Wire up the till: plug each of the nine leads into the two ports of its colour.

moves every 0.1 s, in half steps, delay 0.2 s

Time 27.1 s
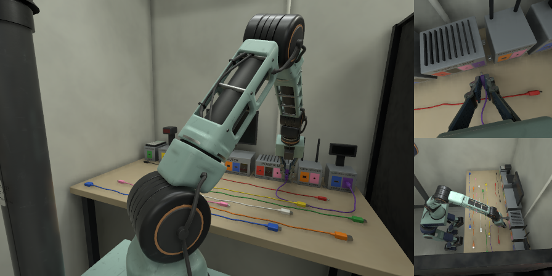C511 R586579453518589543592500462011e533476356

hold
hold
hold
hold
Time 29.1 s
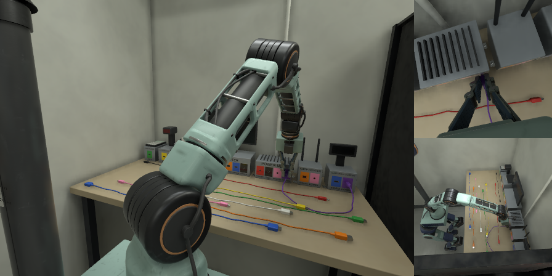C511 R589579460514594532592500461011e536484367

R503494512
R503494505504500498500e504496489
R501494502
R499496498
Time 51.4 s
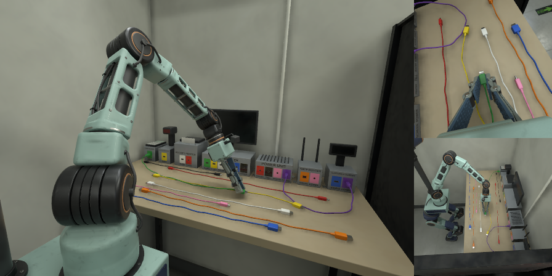C511 R533582432545587479458500409017e452473392

R460478564499452498500
R461488561500450500500
R463492558500448500500
R463494556500448500500
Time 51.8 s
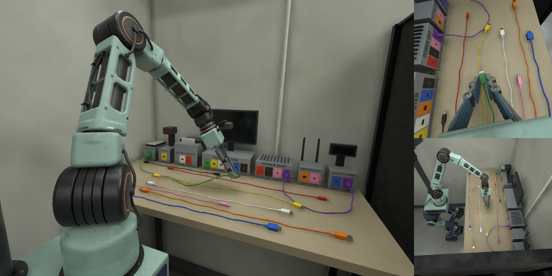C511 R526572442550586493486500401017e449468383

R461496552501450502500
R462496550501450502500
R462498550501450502500
R462500550500450500500
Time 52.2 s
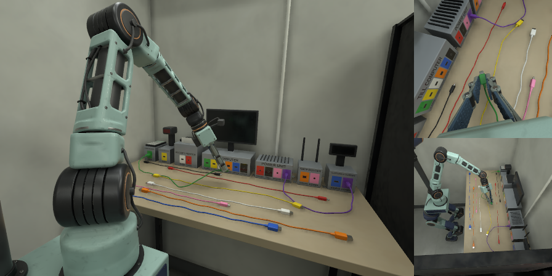C511 R518571454549586512524500403017e450465378

R460500550500448500500
R458500551500448500500
R457500554501450502500
R457502558501450502500
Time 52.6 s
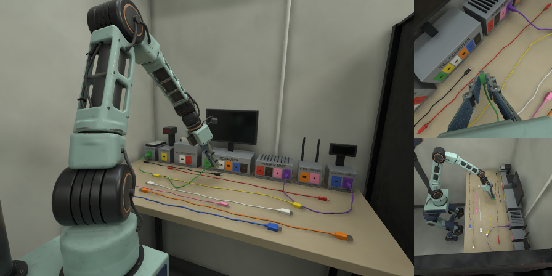C511 R509571465541586529559499419017e452464375

R462514563501452502500
R465526566500456500500
R479536561500466500500
R491538551500478500500
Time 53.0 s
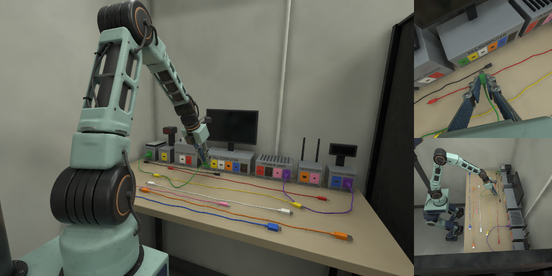C511 R500572477527587542584500445017e457465377

R502528537
R506514526
hold
R502500504
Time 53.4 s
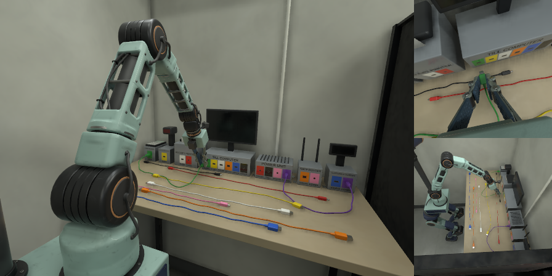C511 R498579489520587545592499461017e463470386

hold
hold
R500500500500498500500
hold
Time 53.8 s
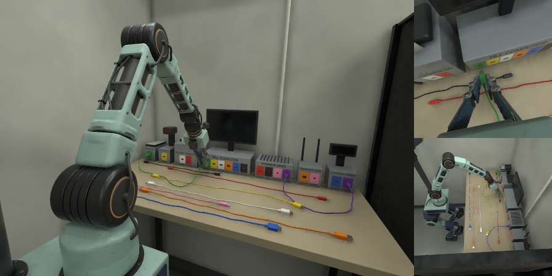C511 R498579490520587546592500461017e464471387

R503500505
R505500511
R509500518
R509500522
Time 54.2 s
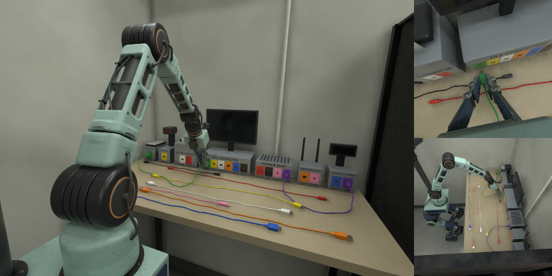C511 R498579491519587546593500462017e464471387

R508500521
R506500517
R509498518504500500500
R510498524
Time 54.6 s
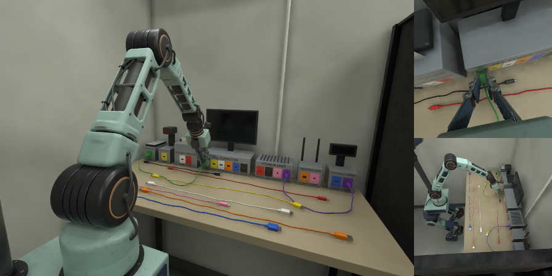C511 R500579495519587545593500462017e466473390

R511498528505500497500
R513496531507500497500
R513496531
hold
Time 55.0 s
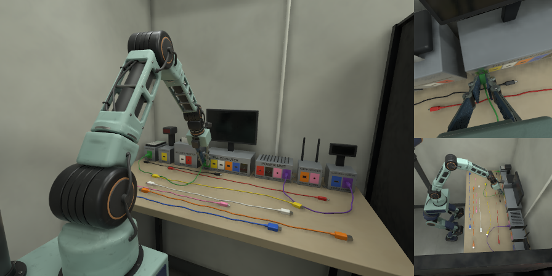C511 R500579495519587545592500462017e466474391

hold
R505498515
R503498505505500497500
R500498500502500499500
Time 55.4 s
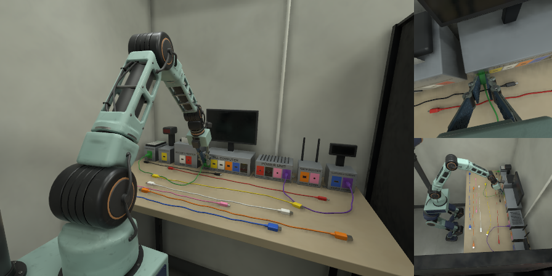C511 R501579496519587545592500462017e467475392

R498500496
hold
hold
R499500498500500500510
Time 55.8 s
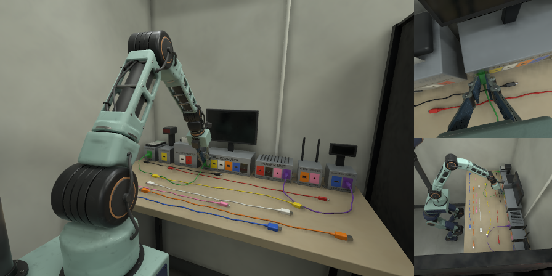C511 R501579496519586546592500462017e466474391

R499500498498500501508
hold
R501500502500500500500
hold
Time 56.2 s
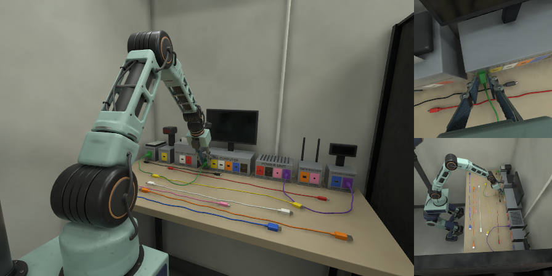C511 R501579496519587546592500462025e466474391

hold
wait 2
R497488495
R495474489500498500500
R481456480500490500500
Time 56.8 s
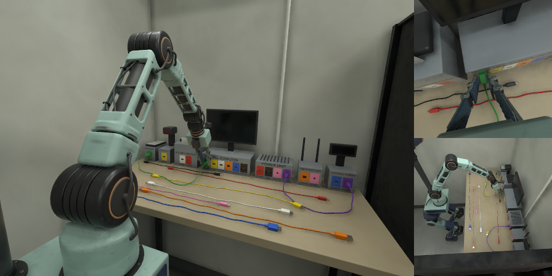C511 R501579496519587546592500462025e466474391

R469452473500478500500
R453462472500464500500
R442484472498456501500
R440498478498450501500
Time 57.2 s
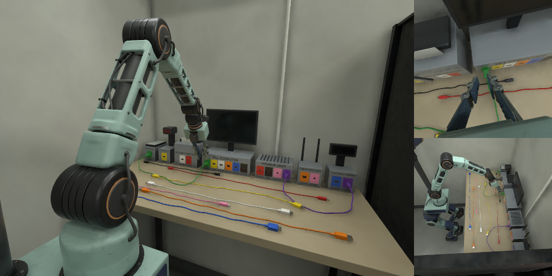C511 R496570492514586548596500473025e466469384

R442500481501448502500
R449502482501448502500
R452502483498448501500
R452502483498448501500
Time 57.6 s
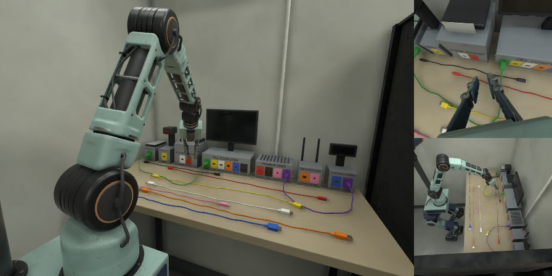C511 R483569487496586550600500509025e472466376

R453502485499448503500
R453502485501446502500
R452506483500446500500
R450508484500448500500
